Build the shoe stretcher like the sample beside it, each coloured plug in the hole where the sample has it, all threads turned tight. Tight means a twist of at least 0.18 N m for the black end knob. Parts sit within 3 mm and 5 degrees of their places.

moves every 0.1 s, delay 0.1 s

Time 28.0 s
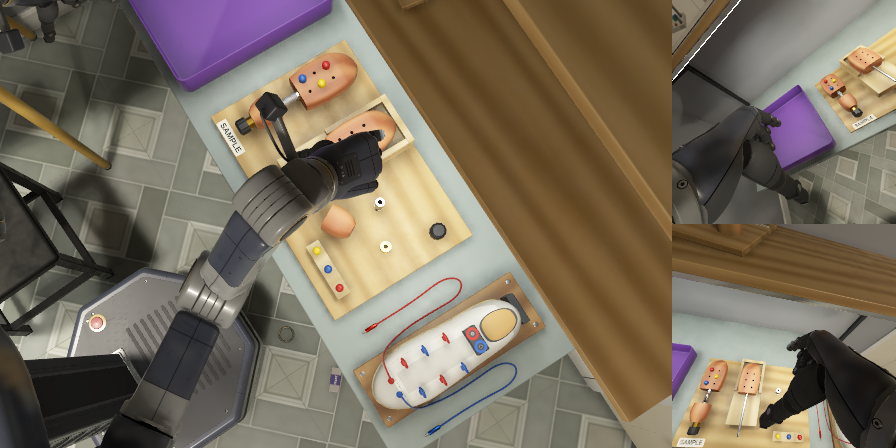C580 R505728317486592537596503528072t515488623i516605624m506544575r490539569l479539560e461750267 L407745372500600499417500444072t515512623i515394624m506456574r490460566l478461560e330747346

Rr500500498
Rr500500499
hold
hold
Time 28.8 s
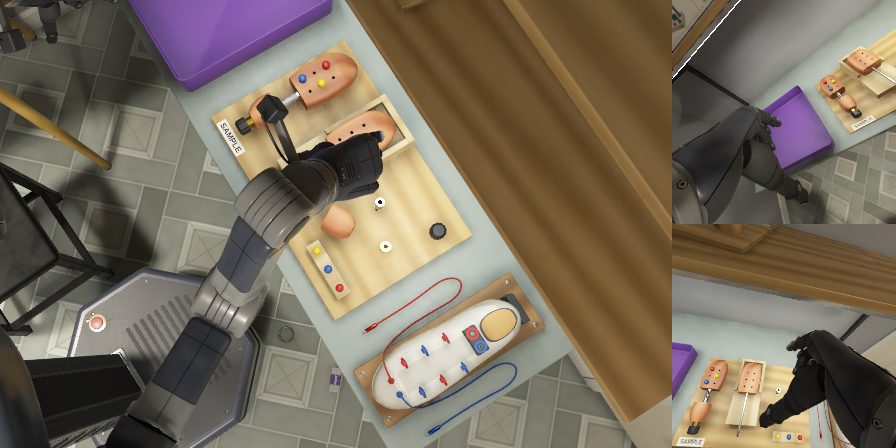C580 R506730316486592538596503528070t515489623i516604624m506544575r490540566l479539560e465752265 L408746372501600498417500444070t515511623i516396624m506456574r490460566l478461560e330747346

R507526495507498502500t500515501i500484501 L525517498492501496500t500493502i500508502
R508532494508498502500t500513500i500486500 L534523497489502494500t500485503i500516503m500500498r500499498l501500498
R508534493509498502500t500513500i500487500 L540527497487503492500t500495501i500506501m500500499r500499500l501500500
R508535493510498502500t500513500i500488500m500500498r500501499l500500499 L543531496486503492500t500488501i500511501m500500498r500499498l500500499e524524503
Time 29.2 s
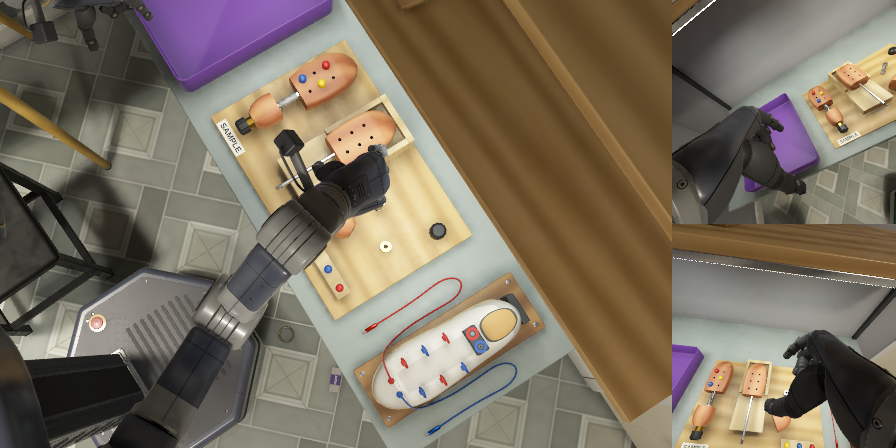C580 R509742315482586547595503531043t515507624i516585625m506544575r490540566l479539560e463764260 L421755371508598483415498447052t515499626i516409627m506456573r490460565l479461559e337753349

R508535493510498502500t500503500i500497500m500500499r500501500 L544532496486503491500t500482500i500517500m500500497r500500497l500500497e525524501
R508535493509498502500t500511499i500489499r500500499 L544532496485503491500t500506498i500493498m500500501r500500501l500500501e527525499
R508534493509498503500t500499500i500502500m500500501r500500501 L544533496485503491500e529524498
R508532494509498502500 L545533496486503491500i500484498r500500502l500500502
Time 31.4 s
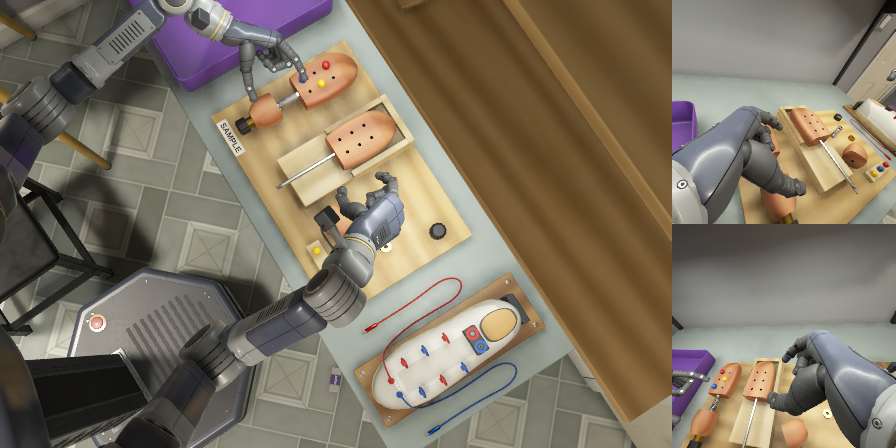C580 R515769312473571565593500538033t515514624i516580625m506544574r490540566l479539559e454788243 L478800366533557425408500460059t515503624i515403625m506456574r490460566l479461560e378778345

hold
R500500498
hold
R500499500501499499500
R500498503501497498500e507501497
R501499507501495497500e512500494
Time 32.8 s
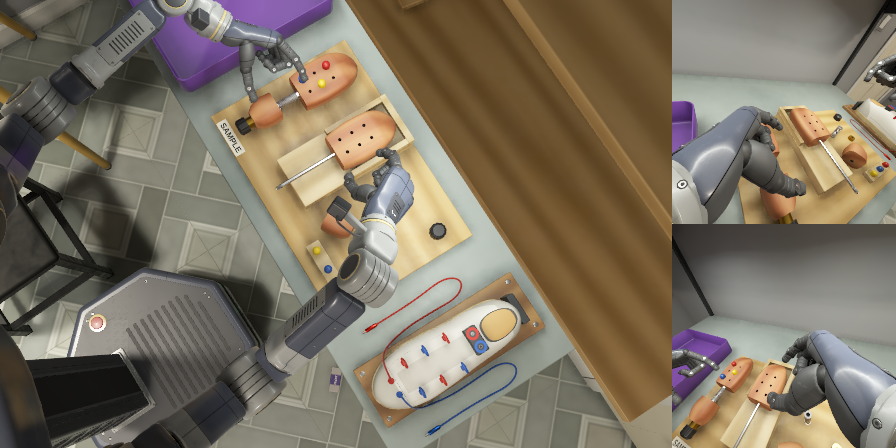C580 R517776321463573557578491562033t515514624i516580625m506544574r490540566l479539559e470787231 L478800366533557425408500460059t515503624i515403625m506456574r490460566l479461560e378779345

R513533490499496503500e518497474
R514532487499498504500e516496476
R514530485499499504500e513497479
R513525485499500503500e510497482
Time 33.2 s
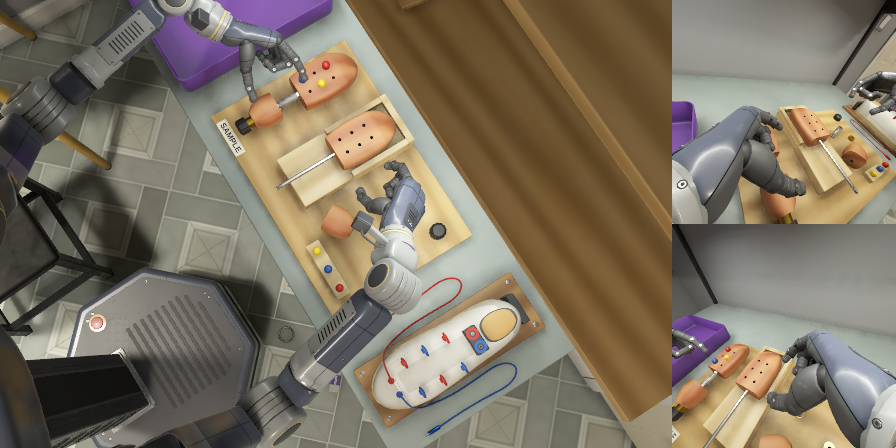C580 R523790318456572554574495567033t515514624i516580625m506544574r490540566l479539559e478786219 L478800366533557425408500460059t515503624i515403625m506456574r490460566l479461560e378778345

R510520486499501503500e507498486
R506513490499501502500e504498492
R502506495e502499497
hold
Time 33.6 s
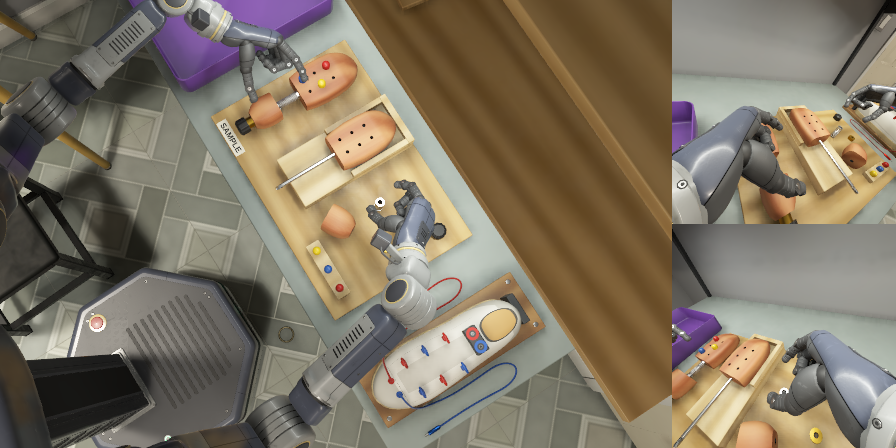C580 R528800312453571553574500567033t515514624i516580625m506544574r490540566l479539559e481786212 L478800366533557425408500460059t515503624i515403625m506456574r490460566l479461560e378779345

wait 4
R499499499
hold
R499499499
hold
R499499499
R499500499t500504500i500496500
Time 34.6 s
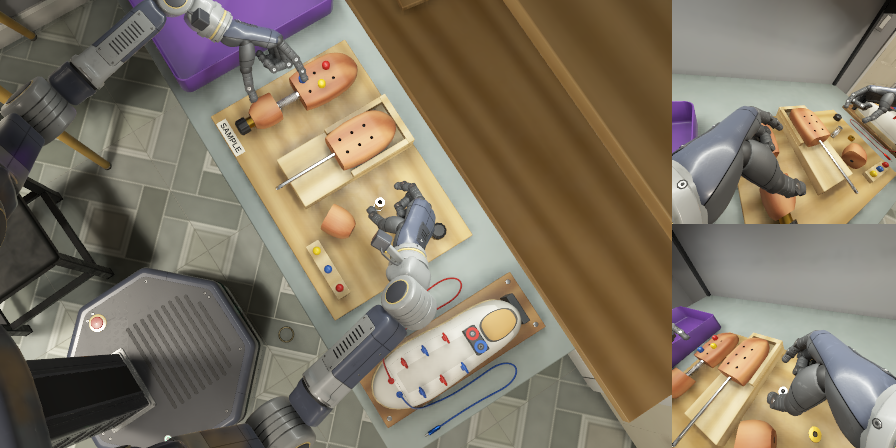C580 R528800312453571553574500567033t515514624i516580625m506544574r490540566l479539559e481786212 L478800366533557425408500460059t515503624i515403625m506456574r490460566l479461560e378779345

R500504499t500505500
R500510499t500505500i500495500
R500517499t500504500i500496500
R501522499t500504500i500496500
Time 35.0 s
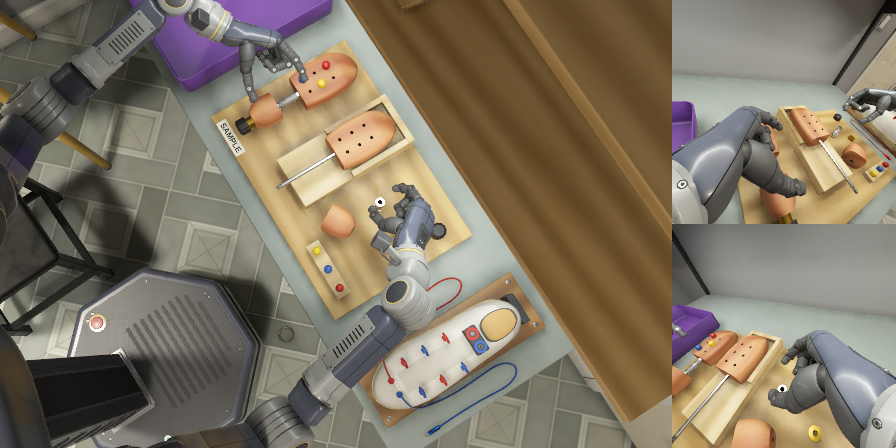C580 R528803312453571552574500567026t515519624i516575625m506544574r490540566l479539559e481786212 L478800366533557425408500460059t515503624i515403625m506456574r490460566l479461560e378779345

R501522499t499504500i499496500
R500519500t499504500i499496500
R498515500t500504500i500496500
R498511501t500504500i500495500
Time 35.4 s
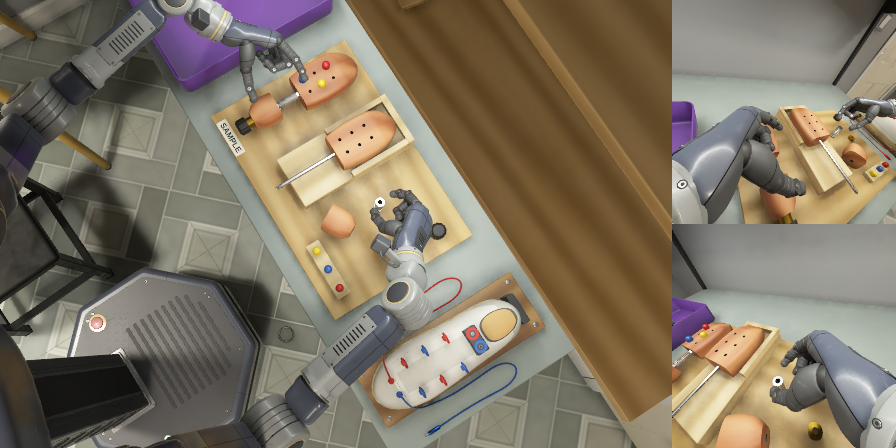C580 R528813313453571552574500567019t515523625i515571625m506544574r490540566l479539559e479788213 L478800366533557425408500460059t515503624i515403625m506456574r490460566l479461560e378779345

R498510501t500505500i500495500
R498509501t500505500i500495500
R498509500t500505500i500495500
R498509500t500504500i500495500
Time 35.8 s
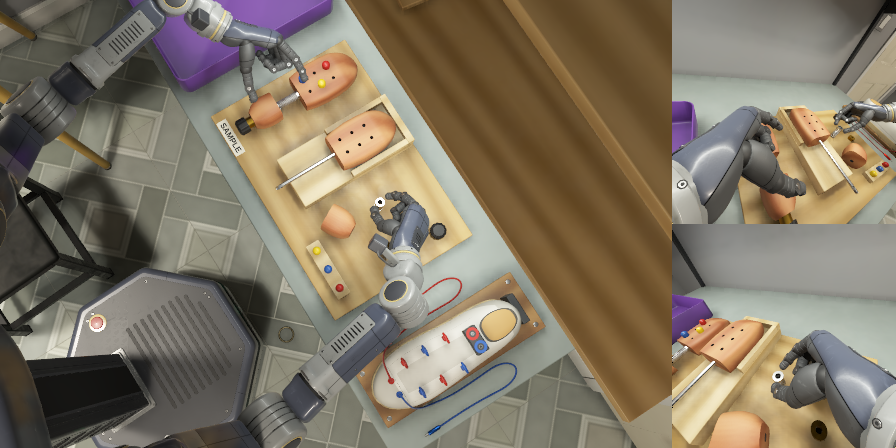C580 R528817313453571553574500567011t515529625i515565626m506544574r490540566l479539559e477789213 L478800366533557425408500460059t515503624i515403625m506456574r490460566l479461560e378779345

R498507500t500504500i500495500
R498504500t500505500i500495500
Rt500505500i501494500
Rt500506498i501494498m500500499r500500499
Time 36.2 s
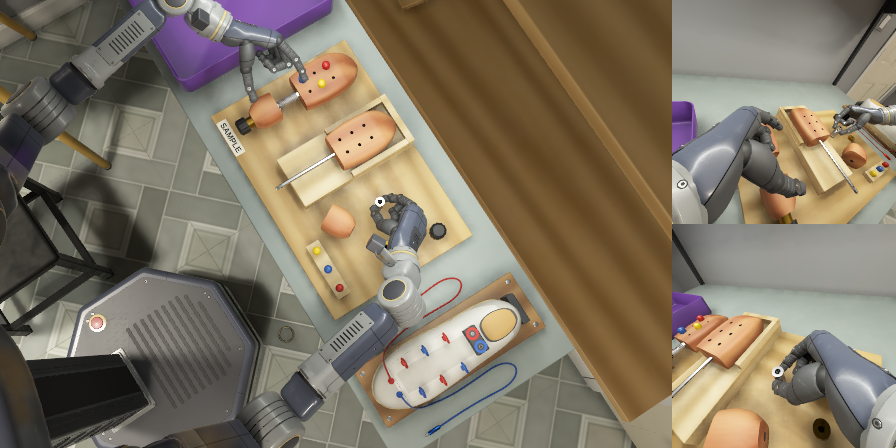C580 R527820314453571553574500567005t515533625i515561626m506544574r490540566l479539559e477789214 L478800366533557425408500460059t515503624i515403625m506456574r490460566l479461560e378779345

Rt501512495i502488495m500500497r500500497l500500498
Rt502517493i503483493
R499497499m500500497r500500497l501500497
R499493499m500500497r500500497
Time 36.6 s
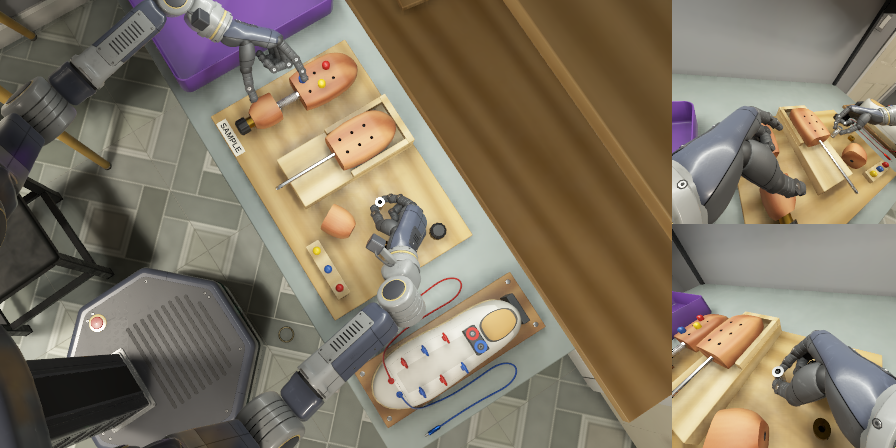C580 R527820314453571552574500567003t515534624i516559625m506544572r491540564l479539557e477789214 L478800366533557425408500460059t515503624i515403625m506456574r490460566l479461560e378779345

R500490499m500500497l501501498
R500489499m500500497r499500497l500500498
R500490499
R499491499m500500497r500500497l500500498
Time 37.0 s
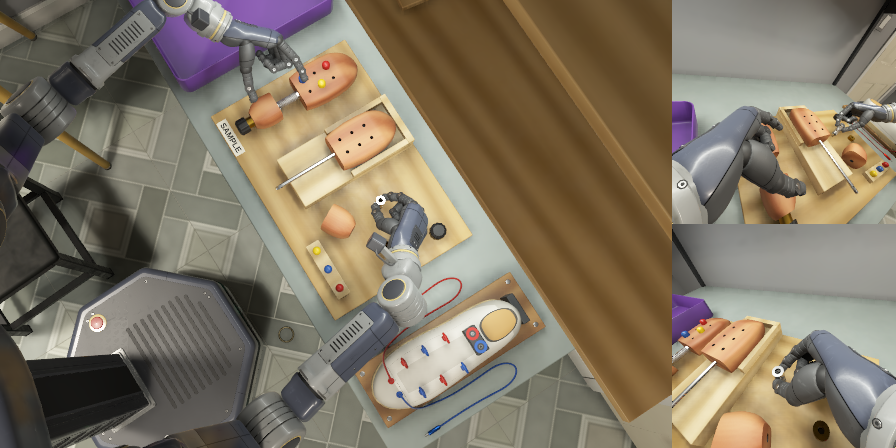C580 R527816314453571553574500567003t515534624i517559625m506544568r490540561l479540555e477789214 L478800366533557425408500460059t515503624i515403625m506456574r490460566l479461560e378779345

hold
Rm500500497r500501497l500501498
hold
Rm500500497l500501498
R499498499
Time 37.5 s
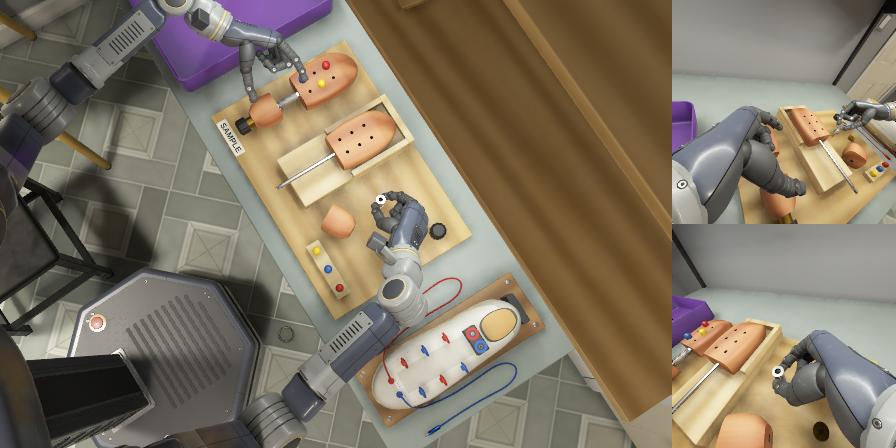C580 R527815314453571552574500567003t515534624i517559625m506544565r490541557l479541552e477789214 L478800366533557425408500460059t515503624i515403625m506456574r490460566l479461560e378779345

R497493499500499498500t502516495m500501498r500501499l500501499
R492486499499496494500
R483479499498492487500
R474475498497487480500r499502500e499502491
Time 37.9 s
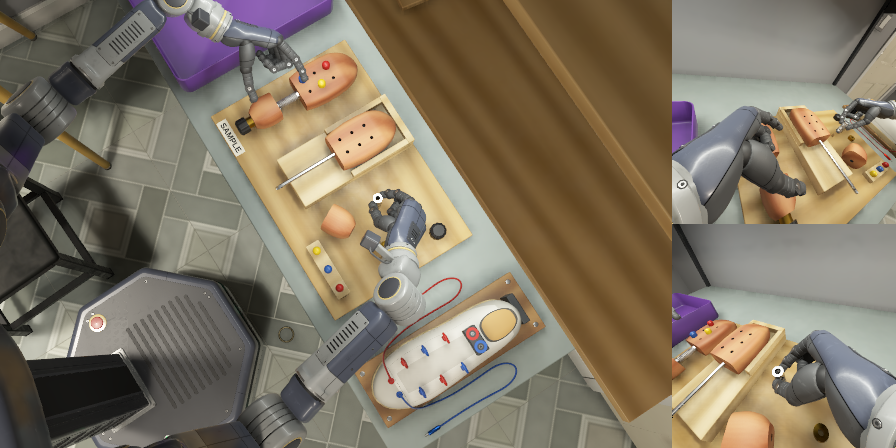C580 R525811314456575550571496570003t515534624i517559625m506545562r490542556l478542551e477789213 L478800366533557425408500460059t515503624i515403625m506456574r490460566l479461560e378779345

R464477498496483473500
R457482499495480469500
R454488499495479469500
R453493499495479469500
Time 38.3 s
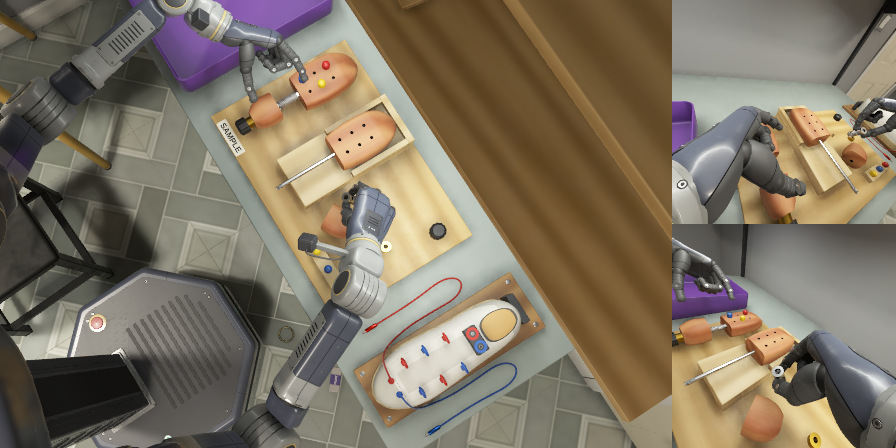C580 R509803313480591535543476587003t515534624i517559625m506545562r489543556l478542551e475791209 L478800366533557425408500460059t515503624i515403625m506456574r490460566l479461560e378779345

R452498499496479468500
R451501498496479468500
R452504498495480469500e486508493
R453508498495480469500e487507493
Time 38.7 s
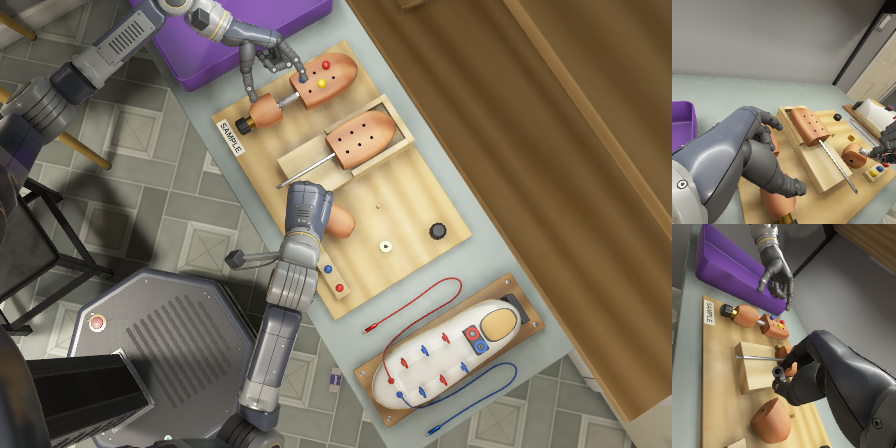C580 R489802312517594528500471596003t516534624i517559625m506545562r489543556l478542551e468796206 L478800366533557425408500460059t515503624i515403625m506456574r490460566l479461560e378778345

R454513499495480468500
R457517500495480469500
R464522501496482473500
R473524501497485478500
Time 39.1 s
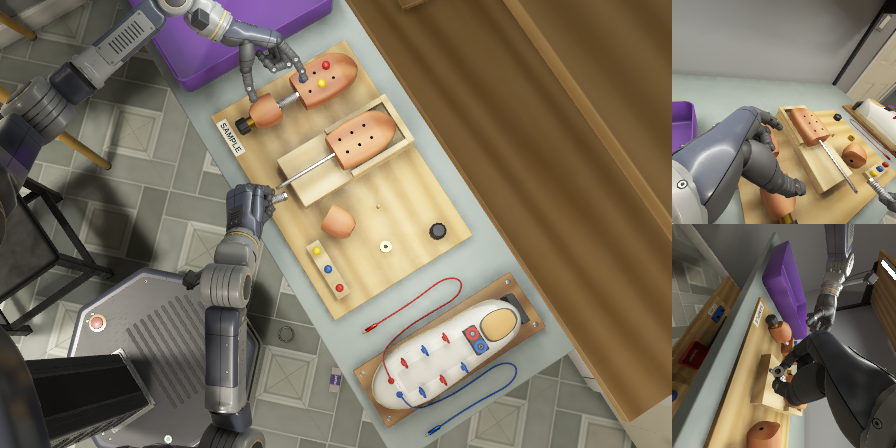C580 R471809313551580532461488591003t516534624i517559625m506545562r489543556l478542551e460799203 L478800366533557425408500460059t515503624i515403625m506456574r490460566l479461560e378778345

R484520501498491486500
R493514501499495493500
R497507500
hold
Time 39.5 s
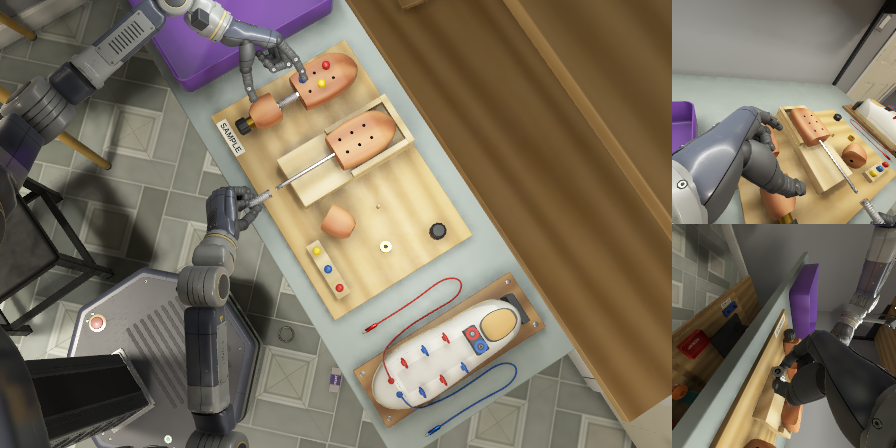C580 R465816314561570537448500586003t516534624i517559625m506545562r489543556l478542551e454802200 L478800366533557425408500460059t515503624i515403625m506456574r490460566l479461560e378778345

R500500499500500500500
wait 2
R501499500501501499500
R503498501
R503499502501500499500
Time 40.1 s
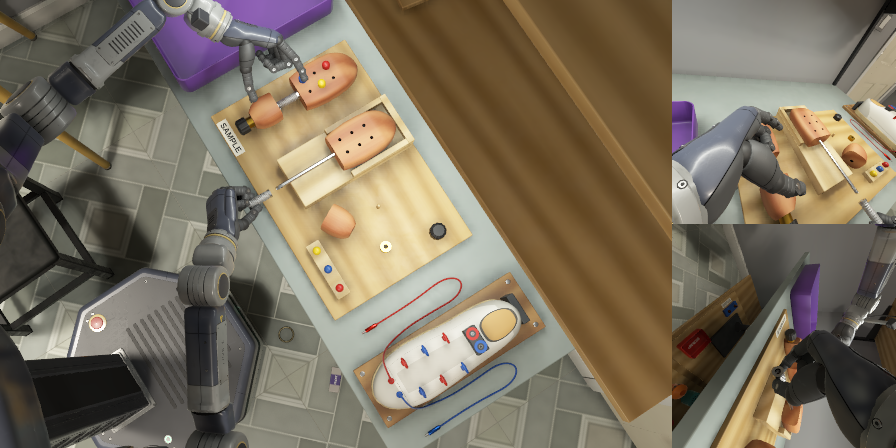C580 R466816314562569537449500586003t516534624i517559625m506545562r489543556l478542551e453802200 L478800366533557425408500460059t515503624i515403625m506456574r490460566l479461560e378778345

R504499502501500499500
R504499502
R504499502
R505499501
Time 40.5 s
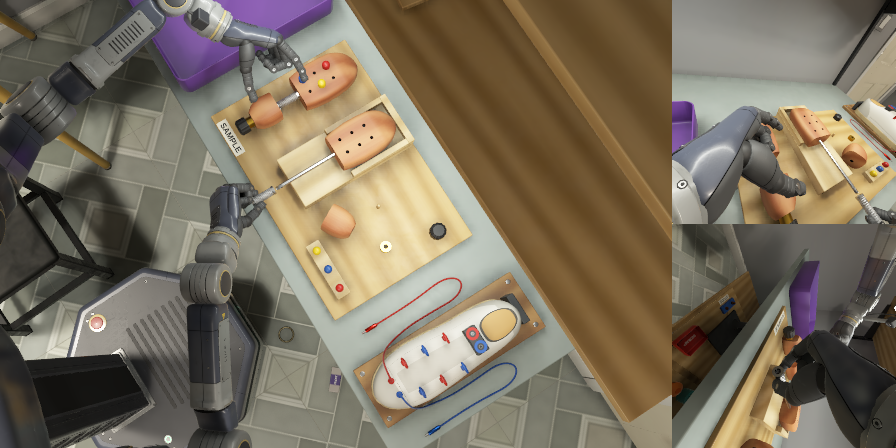C580 R467816316563568538449499586003t516534624i517559625m506545562r489543556l478542551e455801201 L478800366533557425408500460059t515503624i515403625m506456574r490460566l479461560e378778345

R505499501
R504499501
R503499501t503516495
hold
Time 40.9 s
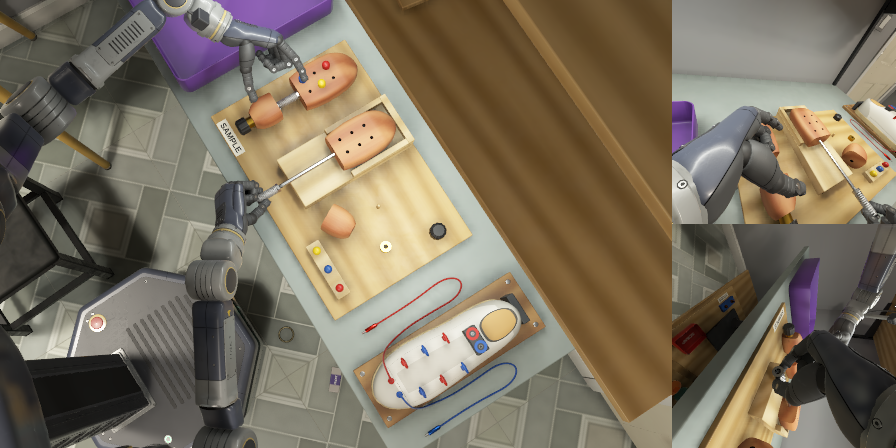C580 R470816317563568538449499586003t516534624i517559625m506545562r489543556l478542551e457800202 L478800366533557425408500460059t515503624i515403625m506456574r490460566l479461560e378778345

hold
hold
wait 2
R500500498
hold
